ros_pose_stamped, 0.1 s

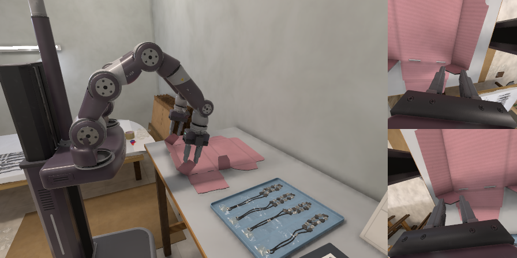R 412 -153 79, -27 -1 -96, 96 2 -27, 34. L 406 175 79, -28 0 -96, -96 -2 28, 35. Base. Camera 229 -939 503, 23 91 -34, 97 -26 -3
right_pose: {position: {x: 0.4123, y: -0.1534, z: 0.0794}, orientation: {x: -0.694, y: -0.707, z: 0.096, w: 0.094}}
right_gripper: {position: 0.0343}
left_pose: {position: {x: 0.4058, y: 0.1753, z: 0.0789}, orientation: {x: 0.708, y: -0.692, z: -0.099, w: 0.098}}
left_gripper: {position: 0.0350}
base: {forward: 0.0000, left: 0.0000, turn_left: 0.000}

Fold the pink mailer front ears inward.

right_pose: {position: {x: 0.4261, y: -0.1530, z: 0.0699}, orientation: {x: -0.696, y: -0.709, z: 0.083, w: 0.081}}
right_gripper: {position: 0.0330}
left_pose: {position: {x: 0.4221, y: 0.1772, z: 0.0687}, orientation: {x: 0.710, y: -0.695, z: -0.081, w: 0.081}}
left_gripper: {position: 0.0330}
base: {forward: -0.0002, left: -0.0001, turn_left: -0.001}
